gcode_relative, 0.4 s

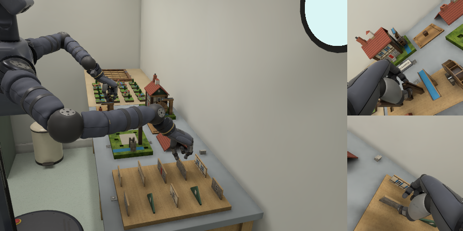R 616 -428 933, 5 -1 -100, 98 -17 5, 9, tips 15 30 124, 15 64 125, 6 44 75, -10 40 66, -21 39 60. L 467 180 966, 0 0 -100, -99 10 0, 4, tips 15 -32 124, 16 -59 125, 7 -44 71, -9 -40 63, -21 -39 57. Base. Camera 184 -1264 1499, 39 84 -39, 92 -39 6

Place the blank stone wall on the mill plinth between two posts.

T1 G91 G1 X0.0 Y0.0 Z0.0 A0.0 B0.0 C0.0 S9.3
T2 G91 G1 X7.2 Y-6.5 Z24.9 A-0.1 B0.0 C-3.0 S0.0
T2 M100 (middle) 0.0 -0.1 -2.5
T2 M100 (ring) 0.0 -0.5 -1.6
T2 M100 (little) -0.2 -1.1 -1.3
